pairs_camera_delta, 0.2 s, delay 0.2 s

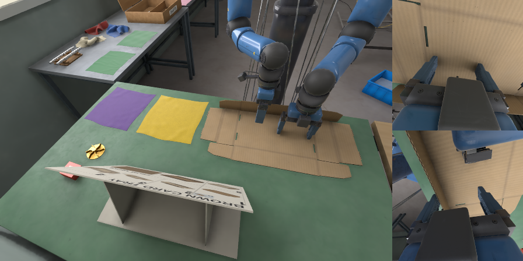R 250 -78 709, 9 63 77, -29 75 -59, 94. L 369 6 689, 8 65 76, -95 -18 26, 94. Base. Camera 578, -9 -64 -76

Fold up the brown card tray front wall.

R: position x=+6 y=-13 z=+9 rotation rx=-0.1 ry=+0.0 rz=-0.1 | L: position x=+4 y=+9 z=+16 rotation rx=+0.6 ry=+0.5 rz=+0.3 grip=+1 | base forward=+0 left=+0 turn_left=+0.0
